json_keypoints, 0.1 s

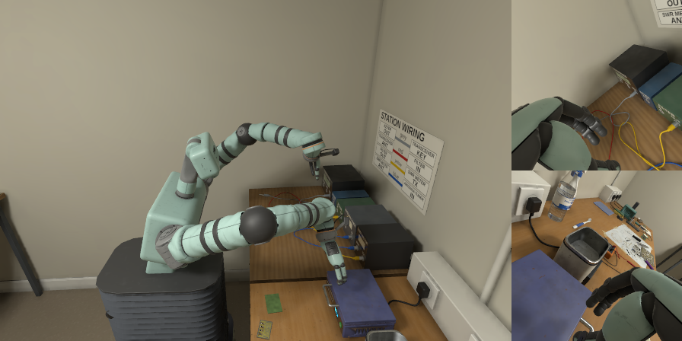R 618 -261 152, 17 0 -98, 0 -100 0, 28, tips 13 18 104, 20 59 106, 6 59 105. L 618 100 325, 18 1 -98, 1 -100 -1, 28, tips 13 -19 105, 20 -60 105, 6 -60 106. Base. Camera 367 -908 822, 1 91 -42, 100 -3 -4
{"right": {"points": [597.0, -261.2, 270.5, 618.0, -236.7, 152.4, 617.9, -284.8, 152.3], "thumb": [12.8, 18.4, 104.3], "index": [20.1, 59.2, 105.6], "middle": [5.7, 59.2, 105.1]}, "left": {"points": [595.8, 98.5, 442.9, 617.7, 75.5, 324.7, 617.4, 123.8, 325.1], "thumb": [12.8, -18.9, 104.6], "index": [20.4, -59.8, 105.1], "middle": [5.5, -59.8, 105.6]}, "base": [0.0, 0.0, 0.000]}

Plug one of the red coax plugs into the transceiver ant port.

{"right": {"points": [597.8, -259.4, 270.4, 618.6, -235.2, 152.3, 618.5, -283.4, 152.2], "thumb": [12.6, 18.5, 104.3], "index": [19.5, 59.3, 105.8], "middle": [4.9, 58.9, 105.4]}, "left": {"points": [597.1, 100.7, 442.0, 618.9, 77.5, 323.8, 618.6, 125.7, 324.1], "thumb": [13.0, -18.7, 104.6], "index": [21.0, -60.4, 105.3], "middle": [5.0, -60.5, 105.2]}, "base": [-3.6, -17.7, 0.000]}
